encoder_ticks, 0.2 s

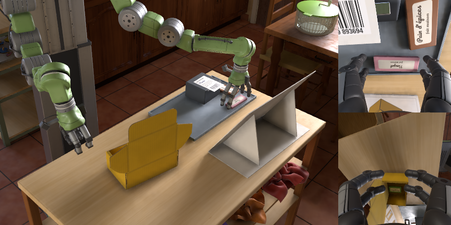R joints 8 10 58 52 72 -151 -120, 591 -226 191, 12 14 -98, -99 2 -12, 40, tips 19 -28 131, 18 28 131, -18 28 131, -18 -28 131. L joints 41 26 35 31 37 -113 -84, 493 554 32, -1 0 -100, -17 99 0, 126, tips 19 71 146, 18 -71 147, -18 -71 147, -18 71 147. Torso joints 745. Base. Camera 1579 -599 1068, -66 48 -59, 57 82 3
2135,2164,2712,2634,2868,333,679,40,19,-28,131,18,28,131,-18,28,131,-18,-28,131,2513,2344,2449,2397,2467,767,1088,126,19,71,146,18,-71,147,-18,-71,147,-18,71,147,745,0,0,2048

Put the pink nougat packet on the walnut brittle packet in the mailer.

2135,2165,2712,2634,2868,333,679,40,19,-28,131,18,28,131,-18,28,131,-18,-28,130,2513,2340,2440,2402,2457,784,1079,126,19,71,146,18,-71,147,-18,-71,147,-18,71,147,745,0,0,2048
